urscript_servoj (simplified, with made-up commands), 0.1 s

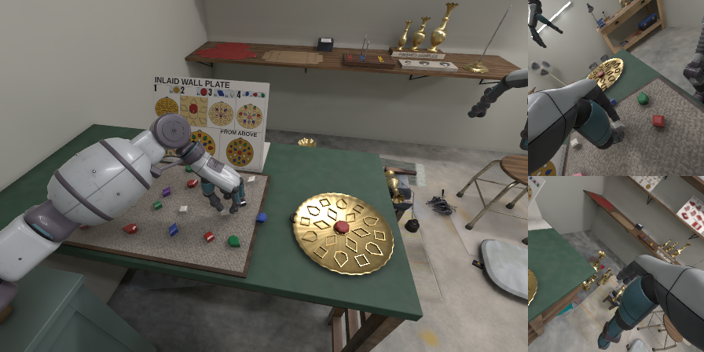R joints 56 91 -21 102 -95 64 -167, 643 -613 1140, 0 0 -100, 100 0 0, 119, tips 21 -13 152, 30 130 154, 6 130 155. L joints 77 34 -54 96 93 -83 -58, 664 45 909, 1 -3 -100, 30 95 -3, 6, tips 21 -37 153, 24 -73 155, 8 -54 90. Torso joints 467. Base. Camera 206 -9 1433, 74 -8 -67, -11 -99 0
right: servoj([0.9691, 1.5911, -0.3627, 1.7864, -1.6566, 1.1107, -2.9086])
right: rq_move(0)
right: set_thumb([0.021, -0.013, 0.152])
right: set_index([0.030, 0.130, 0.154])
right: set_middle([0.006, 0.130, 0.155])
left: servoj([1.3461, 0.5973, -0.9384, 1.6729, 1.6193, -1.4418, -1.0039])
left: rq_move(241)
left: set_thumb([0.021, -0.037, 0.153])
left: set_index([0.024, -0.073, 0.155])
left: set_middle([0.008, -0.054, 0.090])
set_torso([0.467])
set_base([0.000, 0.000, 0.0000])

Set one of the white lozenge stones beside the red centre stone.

right: servoj([0.9693, 1.5895, -0.3623, 1.7856, -1.6577, 1.1118, -2.9090])
left: servoj([1.3482, 0.5953, -0.9381, 1.6719, 1.6201, -1.4435, -1.0017])
left: rq_move(255)
left: set_thumb([0.022, -0.048, 0.150])
left: set_index([0.026, -0.063, 0.152])
left: set_middle([0.008, -0.054, 0.086])
